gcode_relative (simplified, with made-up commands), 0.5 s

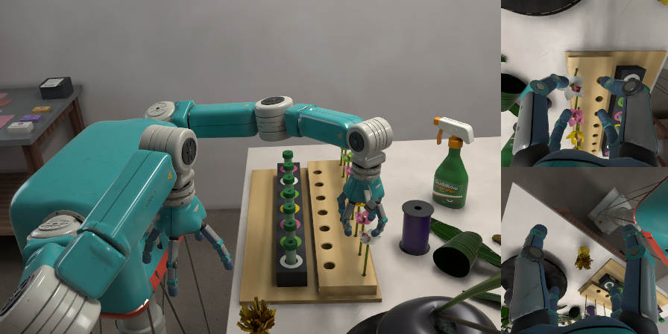R 271 -261 310, 0 0 -100, 0 100 0, 126, tips 0 -73 123, 72 0 123, 0 72 123, -72 0 123. L 555 49 191, -7 3 -100, -59 -81 2, 64, tips 0 39 123, 38 0 123, 0 -38 123, -39 0 123. Base. Camera 562 -931 869, -21 85 -47, 98 20 -7

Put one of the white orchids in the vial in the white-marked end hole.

T2 G91 G1 X17.0 Y-2.2 Z-7.0 A0.3 B0.5 C-0.3 S63.9
